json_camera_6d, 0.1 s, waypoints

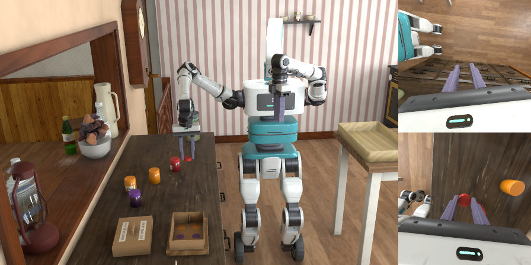R -56 118 1825, 4 94 35, -100 7 -5, 40. L 361 -65 1686, 5 94 34, 24 32 -91, 32. Base. Camera 837, -5 -94 -35
{"right": {"position": [-0.056, 0.118, 1.825], "rotation": [0.069, 0.346, -0.936, -0.997, 0.065, -0.050], "gripper": 0.040}, "left": {"position": [0.361, -0.065, 1.686], "rotation": [0.969, -0.127, 0.211, 0.242, 0.324, -0.915], "gripper": 0.032}, "base": [0.000, 0.000, 0.000]}

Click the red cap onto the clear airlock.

{"right": {"position": [-0.056, 0.119, 1.825], "rotation": [0.072, 0.346, -0.935, -0.996, 0.074, -0.050], "gripper": 0.028}, "left": {"position": [0.360, -0.065, 1.687], "rotation": [0.969, -0.126, 0.211, 0.241, 0.323, -0.915], "gripper": 0.032}, "base": [-0.121, 0.001, -0.003]}
